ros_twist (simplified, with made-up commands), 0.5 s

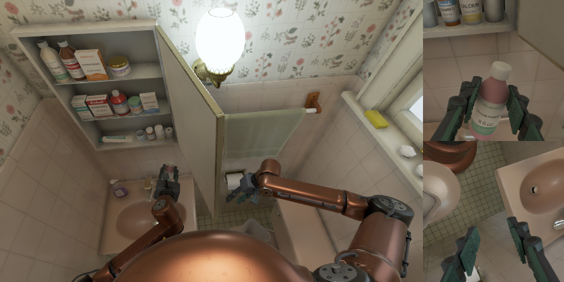R 436 -166 668, 2 43 -90, 6 90 43, 46. L 583 122 749, 91 0 -42, -14 -94 -31, 40. Camera 57 -10 1596, 62 -8 -78, -12 -99 0

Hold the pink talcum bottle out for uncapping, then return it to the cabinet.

right_twist: {linear: {x: -0.001, y: 0.001, z: 0.000}, angular: {x: 0.05, y: 0.62, z: -1.32}}
right_gripper: {position: 0.046}
left_twist: {linear: {x: -0.099, y: -0.115, z: -0.180}, angular: {x: 0.02, y: 0.09, z: -0.54}}
left_gripper: {position: 0.001}
